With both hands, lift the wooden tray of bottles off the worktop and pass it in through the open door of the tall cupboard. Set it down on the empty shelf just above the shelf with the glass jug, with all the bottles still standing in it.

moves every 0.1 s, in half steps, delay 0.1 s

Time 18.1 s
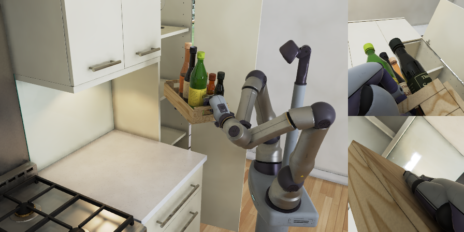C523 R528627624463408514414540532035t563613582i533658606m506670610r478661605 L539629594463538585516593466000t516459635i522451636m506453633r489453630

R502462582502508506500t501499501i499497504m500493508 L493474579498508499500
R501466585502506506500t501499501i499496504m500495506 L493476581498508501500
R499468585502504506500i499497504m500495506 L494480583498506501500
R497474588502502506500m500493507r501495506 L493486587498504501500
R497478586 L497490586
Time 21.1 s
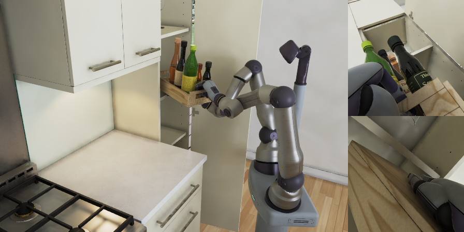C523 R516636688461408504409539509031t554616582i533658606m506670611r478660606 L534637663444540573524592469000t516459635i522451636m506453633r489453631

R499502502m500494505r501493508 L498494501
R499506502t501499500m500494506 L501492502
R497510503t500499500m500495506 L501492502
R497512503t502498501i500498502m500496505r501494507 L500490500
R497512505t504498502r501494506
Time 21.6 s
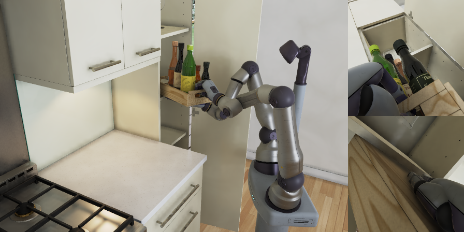C523 R516641689461408504409540508032t556616581i534660604m506670610r478660607 L533637664444540572525592468000t516459636i522451636m505453633r489453631

R495518505t505498501i500497503m500494506 L501488498
R495516505m500494507 L502488499
R495516504r501494505 Lt506464482i498520489
R497512503i500501500
Ri500501499
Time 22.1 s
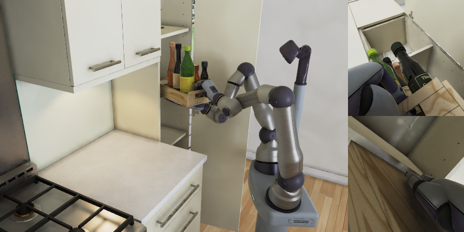C523 R515644689462407504408538508031t561614582i533657607m505666615r478654612 L533637664444539573524592469000t516459636i522451636m505453633r489453631

Ri500501499m500499501
Rm500501500r500500501
R500502500i500501499m500501499r500501500 L501490498498498499500
R500506500m500501499r500501499 L504490501
R502510499m500502497r500501498 L507490504498498499500
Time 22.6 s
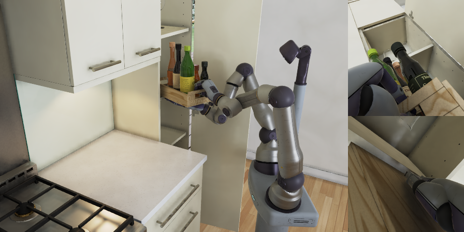C523 R515645690463407504408537509032t561614582i534659605m505667615r478655612 L533637664443539572524592469000t516459636i522451636m505453633r489453631

R502516499502498499500m500503496r499505495 L508492508498494499500
R501518498502496501500i500499500m500503496r500504496 L510490512498492499500
R501518496504490505500m500503496r500503497 L511490518498492499500
R499516490506484507500r500502498 L510490520498490499500
R499512490508480506500m500500499 L511488524497490497500
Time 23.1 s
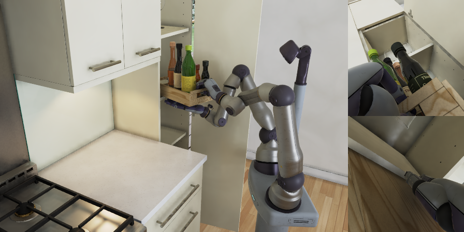C523 R515649688466406498406534503034t561614582i533658605m506671610r478659607 L536637668438539569526592471000t516459636i522451636m506453633r489453631

R499508488510478508500m500499501 L505490526497492497500
R498508486511476509500i500500501 L501492527498494499500
R498506486511474509500 L497494526498494499500
R498506486511474509500i500501500 L497494526498494499500
R496508487513474509500 L494494524497494497500
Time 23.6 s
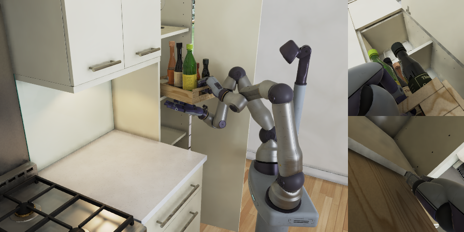C523 R515651683476404483405527483034t561614582i533659606m505670611r478661606 L537636675434539565528592473000t516459636i522451636m506453633r489453630

R496510487513474509500 L490494525497494497500
R496510485513472509500 L489492526498494499500
R495512483513470511500 L485494527498494499500
R495512483513470511500 L483494528498494499500
R495514483513470511500 L479494531497494497500
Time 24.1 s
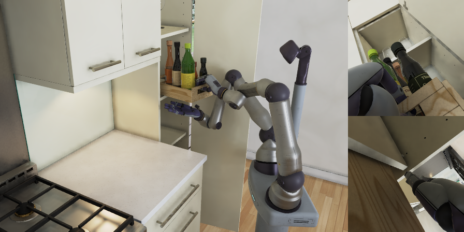C523 R515654678492406467411521461034t561614582i534659605m505670611r478661606 L534636682431539561530592474000t516459636i522451636m505453633r489453630

R495514483513470511500 L478494533497494497500
R493514483513470511500 L471492537
R493514483513470509500 L464494541498496499500
R494512485510476508500 L456494543498494499500
R497508488508484506500 L453494546
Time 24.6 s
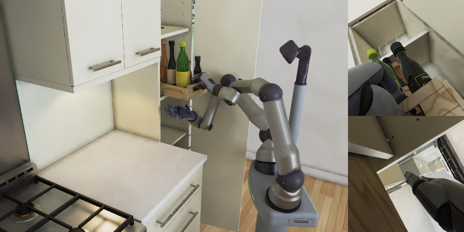C523 R514658673512410458423518439034t561614582i534659605m506670611r478661606 L526636693428540557531592475000t516459636i522451636m505453633r489453630

R498504494505490503500 L450492543498496499500
R499502498 L447494540
L448494537499498496500
L449492535
L456490529
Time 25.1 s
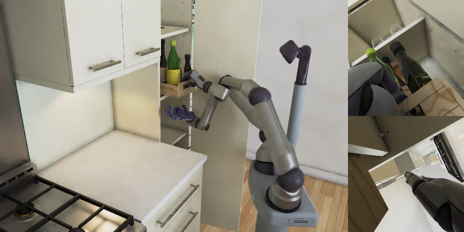C523 R514659672515411456425519436034t561614582i534659605m505670611r478661606 L514636703427541555533591476000t516459636i522451636m505453633r489453630

L462492521
L469492517
L474492511
L481494507498500499500
L488494503
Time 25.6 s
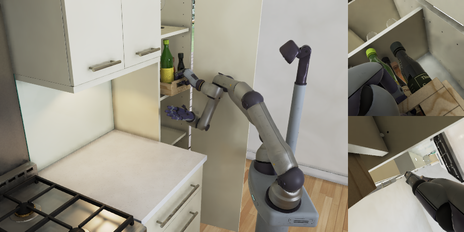C523 R514659672515411456425519436034t561614582i534659605m505670611r478661606 L506636709427540555532591476000t516459636i522451636m506453633r489453630

hold
hold
hold
L495502497499500498500t504472488i499515492m500503499
L495506497t501490497i500505498m500501500r500499500
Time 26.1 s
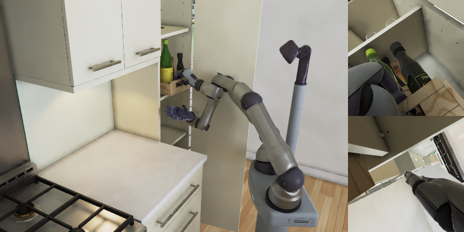C523 R514659672515411456425519436034t561614582i534659605m505670611r478661606 L505637709426540555532592476000t516460636i522451636m505453633r489453630

L497506497t500501500i500499500m500499500
L498502494i500498501m500498500r500498500
L497502497t500497499i500496501m500497500r500497501
L497508497t500495498i500496501m500497500r500496501
Lt500498499i501492501m500491502r500495500
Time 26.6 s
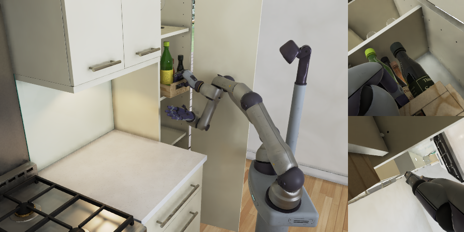C523 R514659672515411456425519436034t561614582i534659605m505670611r478661606 L505638709426539555532592477002t516468637i522449637m505451633r488452630

Lt500505499i501486500m500486502r498475503
L501506498t500509500i502480501m500482503r498472504
L505506495t500509500m500484503r498474504
L510508491t500507500m500489502r498480502
L517508487t500501500i500497500m500494501r499485501
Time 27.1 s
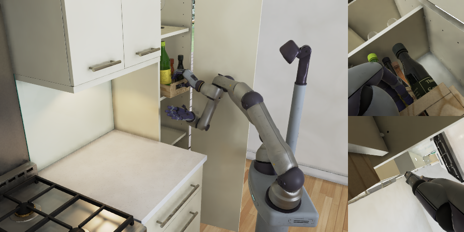C523 R514659672515411456425519436034t561614582i534659605m505670611r478661606 L506637707426540554532592476032t516477636i524428638m505429637r486424633

L526506480t500497501
L532504474t500494501r499493501
L538506471t500494500r501507501
L539504468r501511500
L541502468r501511500
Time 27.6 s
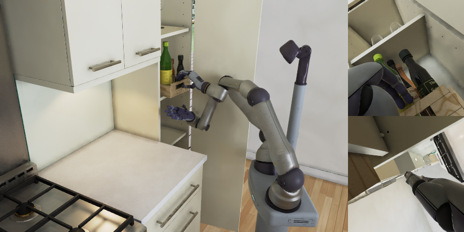C523 R514659672515411456425519436034t561614582i534659605m505670611r478661606 L515638700427541555533591476029t516472637i524427638m505427638r486420634

L541502468t500499500
L538502471
L533500476
L522500482
L511502489
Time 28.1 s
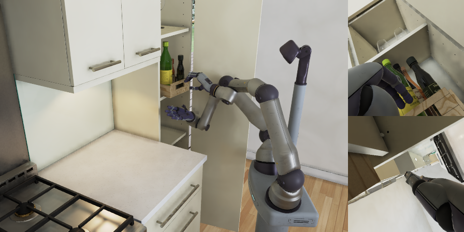C523 R514659672515411456425519436034t561614582i534659605m506670611r478661606 L525638693427541555533591476028t516471637i524427638m505427638r486426634

hold
L502500499
hold
hold
hold
